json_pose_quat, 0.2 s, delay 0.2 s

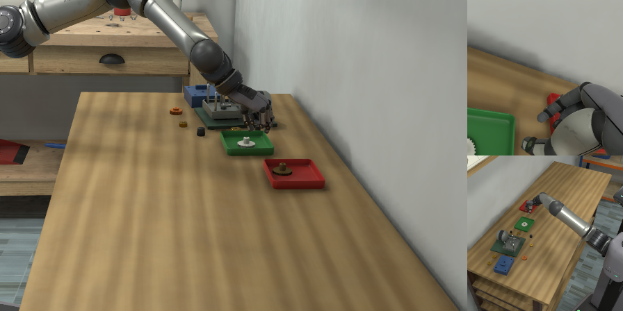R 64 -761 72, 30 -7 -95, -15 -99 3, 13, tips 13 22 105, 12 58 106, 6 37 62, -8 34 56. Base. Camera -1416 -1042 549, 92 21 -34, 24 -97 4
{"arm": {"position": [0.064, -0.761, 0.072], "rotation": [0.025, 0.985, -0.071, 0.153], "gripper": 0.013, "thumb": [0.013, 0.022, 0.105], "index": [0.012, 0.058, 0.106], "middle": [0.006, 0.037, 0.062], "ring": [-0.008, 0.034, 0.056]}, "base": [0.000, 0.000, 0.000]}

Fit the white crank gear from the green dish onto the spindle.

{"arm": {"position": [0.110, -0.722, 0.058], "rotation": [-0.009, 0.986, 0.080, 0.148], "thumb": [0.013, 0.021, 0.105], "index": [0.012, 0.057, 0.106], "middle": [0.005, 0.037, 0.061]}}
